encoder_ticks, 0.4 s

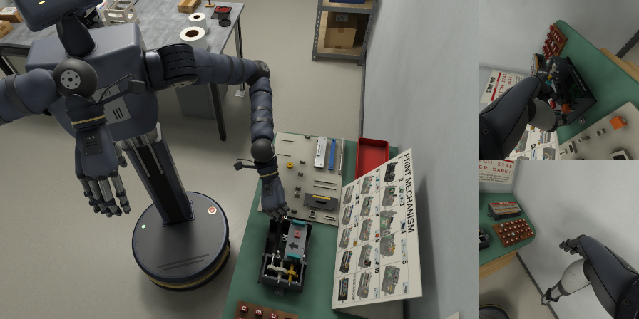R joints 121 8 -85 103 85 -96 95, 435 74 476, 0 0 -100, 100 0 0, 96, tips 15 -12 123, 21 106 124, 4 106 125, -13 107 122, -28 104 102. L joints -40 49 16 122 27 -39 -11, 384 437 81, 25 40 -88, -89 45 -4, 10, tips 15 -28 124, 15 -63 126, 7 -45 63, -10 -43 56, -22 -42 51. Torso joints 831. Base. Camera 861 269 1020, -61 7 -79, 22 97 -8
3420,2139,1086,3224,3014,958,3127,96,15,-12,123,21,106,124,4,106,125,-13,107,122,-28,104,102,1595,2601,2235,3436,2355,1599,1920,10,15,-28,124,15,-63,126,7,-45,63,-10,-43,56,-22,-42,51,831,0,0,2048

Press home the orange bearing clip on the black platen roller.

3420,2138,1085,3222,3014,958,3126,96,15,-12,123,21,106,124,4,106,125,-13,107,122,-28,104,102,1504,2699,2318,3417,2568,1638,1901,10,15,-29,124,15,-64,125,7,-44,69,-10,-41,62,-22,-40,57,831,0,0,2048
